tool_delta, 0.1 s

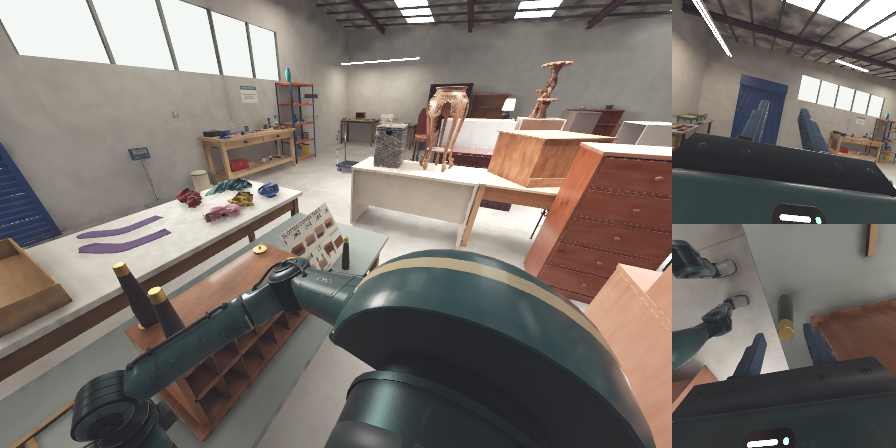R -316 576 158, 1 100 0, -87 0 50, 52. L -556 2 -70, -72 -46 52, 58 0 81, 42. Base. Head -60 29. Camera 784, 0 48 88, 100 0 0

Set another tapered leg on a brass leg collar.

R500499530500500500500 L500500500 B500500500 E501500
